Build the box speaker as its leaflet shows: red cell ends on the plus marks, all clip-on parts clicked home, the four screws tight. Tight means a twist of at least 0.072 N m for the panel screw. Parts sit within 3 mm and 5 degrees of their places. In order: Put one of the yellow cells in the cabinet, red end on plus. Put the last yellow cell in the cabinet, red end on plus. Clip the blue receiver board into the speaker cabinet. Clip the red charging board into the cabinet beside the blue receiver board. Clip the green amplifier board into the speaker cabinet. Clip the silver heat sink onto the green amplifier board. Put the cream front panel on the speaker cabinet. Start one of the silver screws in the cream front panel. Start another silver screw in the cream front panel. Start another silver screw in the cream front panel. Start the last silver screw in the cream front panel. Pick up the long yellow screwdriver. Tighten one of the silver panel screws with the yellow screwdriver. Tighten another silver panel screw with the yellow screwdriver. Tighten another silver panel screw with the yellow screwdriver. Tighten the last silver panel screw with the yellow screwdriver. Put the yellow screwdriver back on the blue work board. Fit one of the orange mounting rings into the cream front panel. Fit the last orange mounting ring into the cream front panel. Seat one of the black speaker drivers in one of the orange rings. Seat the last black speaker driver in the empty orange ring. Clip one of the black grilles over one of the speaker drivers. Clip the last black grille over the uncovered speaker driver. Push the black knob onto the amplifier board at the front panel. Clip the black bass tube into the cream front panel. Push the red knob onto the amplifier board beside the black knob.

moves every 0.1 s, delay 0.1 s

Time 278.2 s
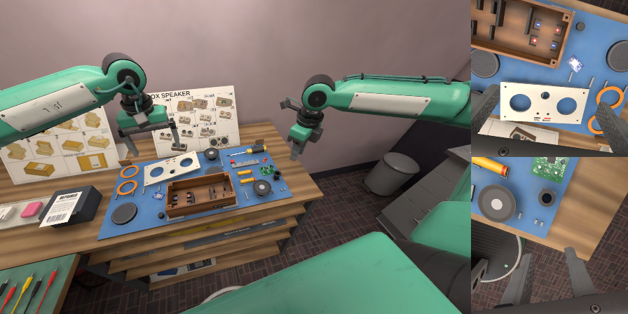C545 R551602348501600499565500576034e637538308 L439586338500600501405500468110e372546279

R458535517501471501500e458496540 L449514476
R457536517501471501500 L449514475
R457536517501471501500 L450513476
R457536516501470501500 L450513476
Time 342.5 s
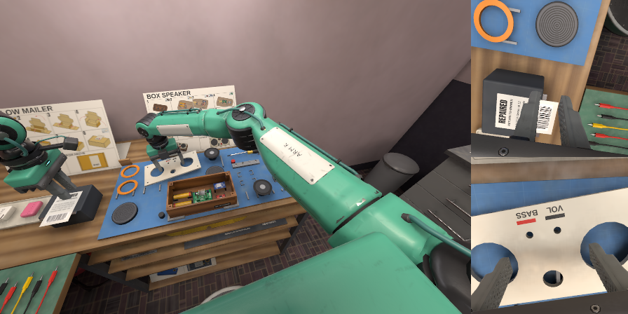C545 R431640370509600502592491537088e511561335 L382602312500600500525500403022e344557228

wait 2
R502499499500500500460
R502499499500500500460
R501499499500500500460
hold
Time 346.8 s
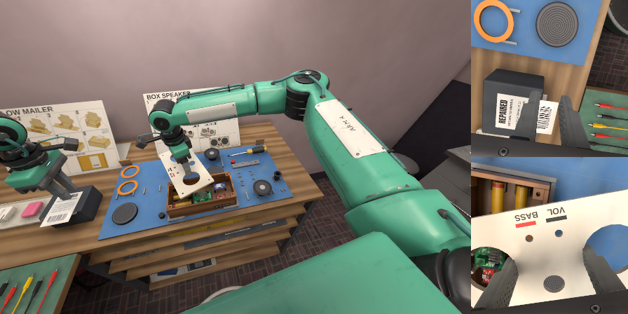C545 R455616347503600501438501579071e545545346 L382603312500600500525499403022e344557228

R515504486499469501500
R516505486499469501500
R516505486499469500500e514505502
R515504486499470500500e512502501
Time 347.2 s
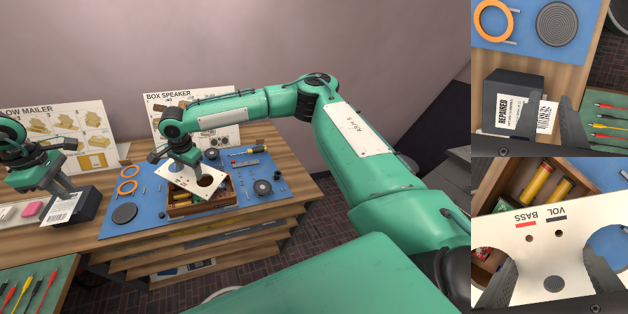C545 R461619341501600501409501542071e552547347 L382603312500600500525500403022e344557228

R515504485499470500500e512503501
R515505485500469501500e513505501
R515504486500470501500e513505501
R513504489499475501500e509504500
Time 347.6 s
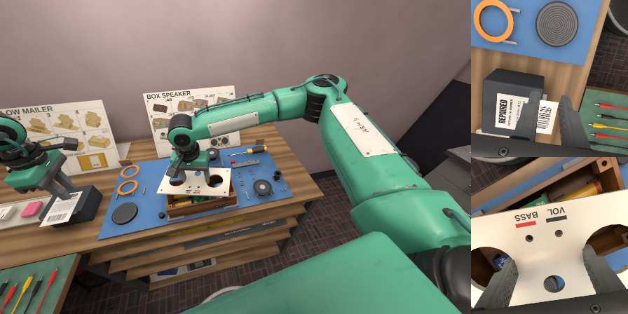C545 R467621335500600501400500498071e557548348 L382603312500600500525500403022e344557228

R509502492499483500500e506502500
R505500495500491500500
hold
R501499499
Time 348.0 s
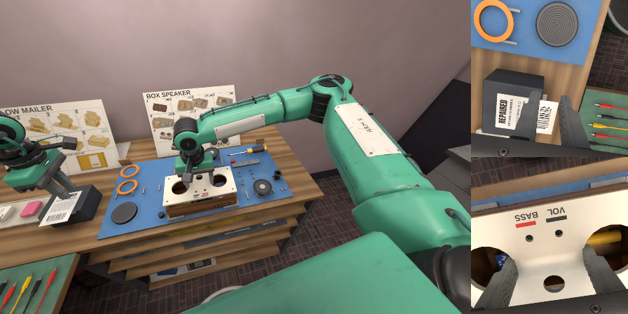C545 R470621332500600500403500476071e561548348 L382602312500600500525500403022e344557228

R501499500500500500500
hold
R501500499
R501501500
R501503501
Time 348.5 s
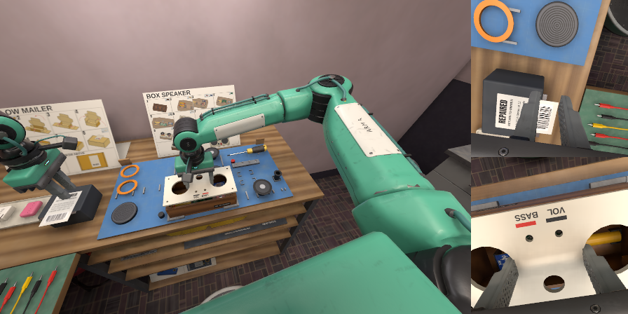C545 R470622332500600500403500476071e560548348 L382602312500600500525500403022e344557228

R501504501500499501500
R500505501
R501505500
R501504500
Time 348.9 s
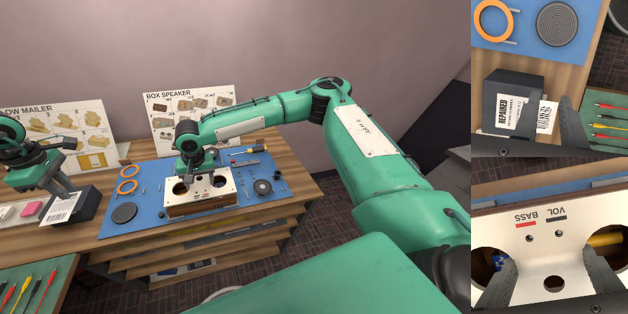C545 R470624333499600500403499475071e560550348 L382602312500600500525499403022e344557228

R501504499
R501505499
R501505499
R501505499
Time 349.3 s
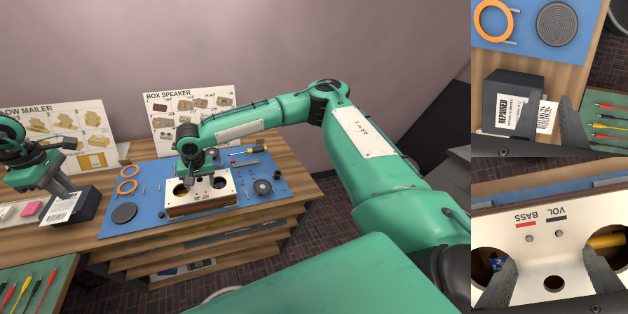C545 R470626333499600500403499475071e560551348 L382602312500600500525500403022e344557228

R501505499
R501503500
R501499499
hold
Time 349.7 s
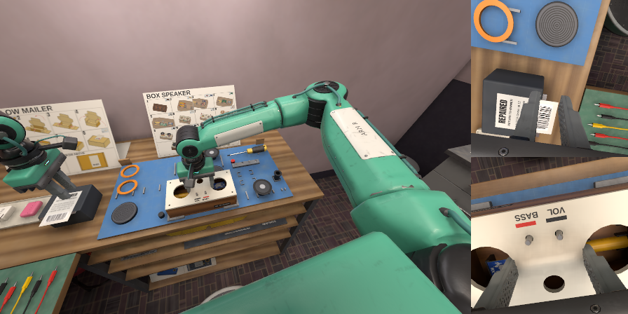C545 R470628333500600500403500475071e560552349 L382602312500600500525500403022e344557228

R501499500
hold
hold
hold
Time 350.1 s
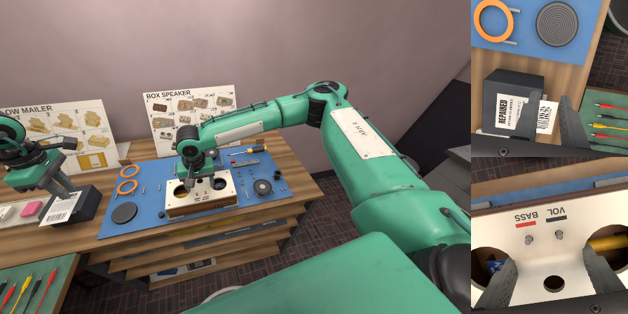C545 R470628333500600500403500475071e560552348 L382602312500600500525500403022e344557228

R502499499500500500511
hold
hold
R501499500
R501497500
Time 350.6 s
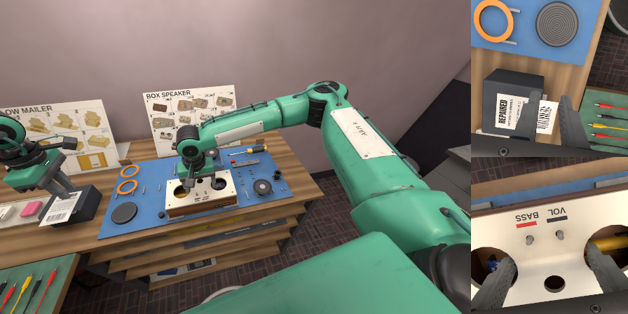C545 R470628333500600500403500475082e560552348 L382602312500600500525500403022e344557228

R501493499
R502486500
R505476503500502500500
R511474510500506500500
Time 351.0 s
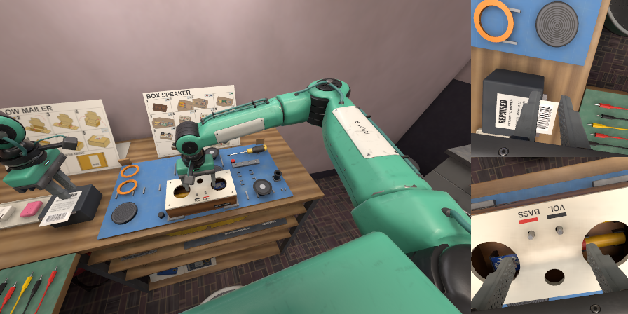C545 R471622334500600500403500476082e562550348 L382602312500600500525499403022e344557228

R522485523500512500500
R533498533500517500460e533498497
R539504540500521500460
R541505543500522500460
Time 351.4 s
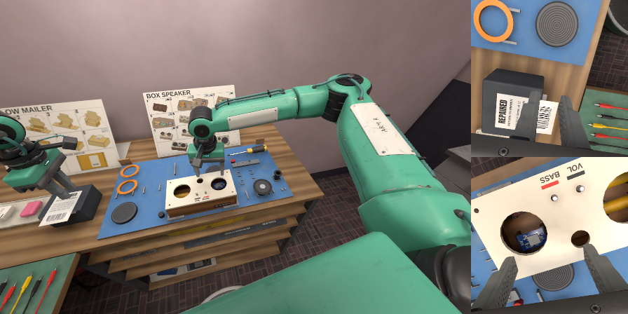C545 R483619347500600500400500499054e575548347 L382602312500600500525499403022e344557228

R541506543500523500470
R540507542500522500500e531504493
R539510541500522500500
R537514539500520500500
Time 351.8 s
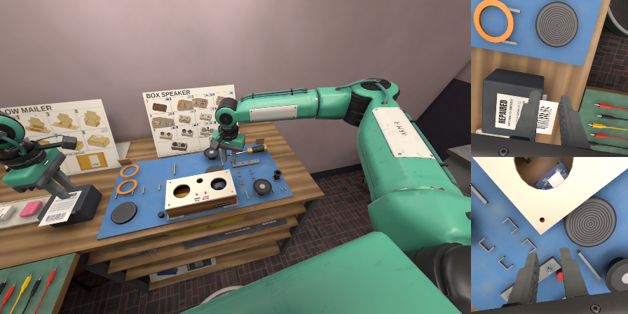C545 R497622363500600500404500528024e586549345 L382601312500600500525500403022e344557228

R530521531500516500500
R522523522500512500500
R514518513501508500500
R507510507501504500500
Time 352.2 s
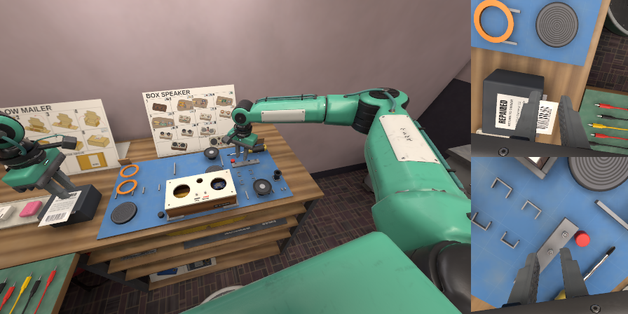C545 R509630376500600499413500549024e593554343 L382601312500600500525500403022e343557227

R503504502
R501501500
hold
hold
hold
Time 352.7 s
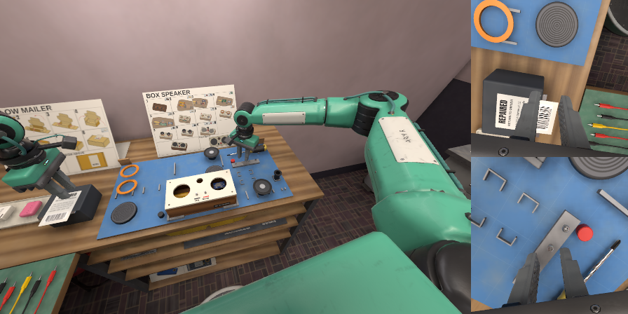C545 R510632377500600500414500551024e594556342 L382601312500600500525500403022e344557228

hold
R499499499
hold
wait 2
R501502499
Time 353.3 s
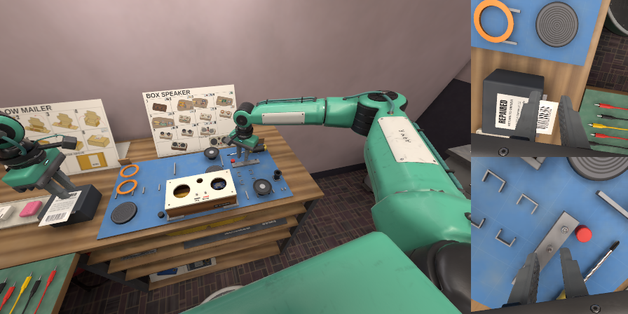C545 R509632377500600500414500551024e594556343 L382601312500600500525500403022e344557228

R501505499e495501502
R501510499500501499500e495503502
R500513500e495506502
R500512500e497506501
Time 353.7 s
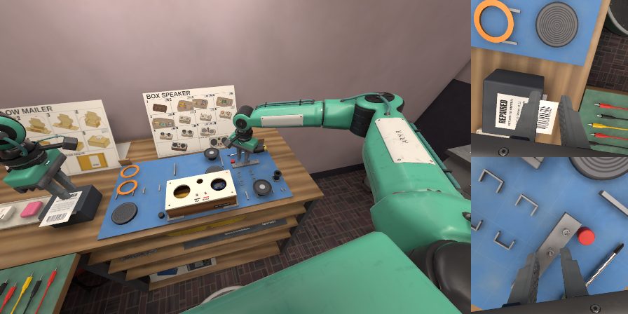C545 R509637377501600500414501551024e593557343 L382602312500600500525500403022e344557228

R501508500e497503501
hold
hold
hold
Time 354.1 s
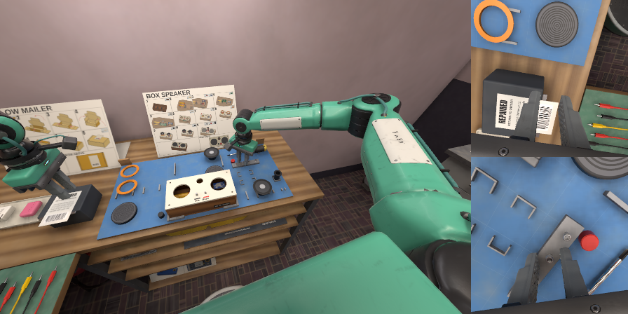C545 R509639377501600500414501551024e592558343 L382602312500600500525500403022e344557228

R501499499500500500476
hold
hold
hold
